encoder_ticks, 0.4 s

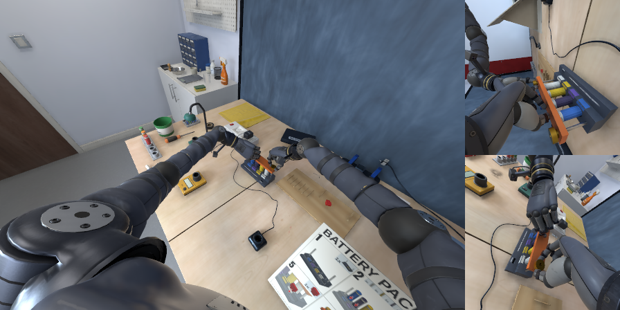R joints 69 2 -82 50 79 -46 -16, 637 99 116, 1 0 -100, 50 86 1, 8, tips 15 31 124, 19 63 125, 6 45 63, -10 43 56, -22 42 51. L joints 44 29 -33 52 104 -69 -149, 669 201 113, 70 -40 -60, 49 87 -1, 1, tips 15 -35 124, 16 -58 126, 7 -43 74, -9 -40 66, -22 -39 60. Torso joints 714. Base. Head 29 46. Camera 117 38 687, 62 33 -71, 48 -88 0
2837,2066,1110,2613,2951,1529,1864,8,15,31,124,19,63,125,6,45,63,-10,43,56,-22,42,51,2551,2378,1675,2641,3227,1261,358,1,15,-35,124,16,-58,126,7,-43,74,-9,-40,66,-22,-39,60,714,0,0,2048,2373,2568

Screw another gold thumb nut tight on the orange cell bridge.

2843,2073,1074,2654,2846,1544,2079,0,18,58,114,19,38,114,6,45,63,-11,44,55,-22,42,51,2555,2368,1666,2614,3218,1259,348,3,15,-35,125,17,-62,126,7,-43,74,-9,-40,66,-21,-39,59,713,0,0,2048,2373,2568
